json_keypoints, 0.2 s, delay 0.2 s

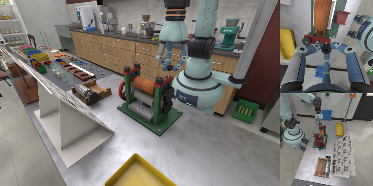R 339 36 253, 0 -1 -100, -95 33 0, 23, tips 0 -20 147, 17 9 146, -16 10 147. Base. Camera 751 278 424, -61 -59 -52, -69 72 -1
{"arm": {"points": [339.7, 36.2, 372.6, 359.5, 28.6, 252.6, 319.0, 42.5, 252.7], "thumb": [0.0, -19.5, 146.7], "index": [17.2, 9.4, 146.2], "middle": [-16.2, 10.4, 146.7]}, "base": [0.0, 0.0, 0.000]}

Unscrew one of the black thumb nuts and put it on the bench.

{"arm": {"points": [341.2, 44.1, 376.7, 353.5, 38.4, 256.7, 328.1, 48.6, 256.7], "thumb": [0.0, -10.8, 143.2], "index": [6.6, 3.4, 141.2], "middle": [-6.4, 4.8, 142.4]}, "base": [0.0, -0.1, 0.000]}
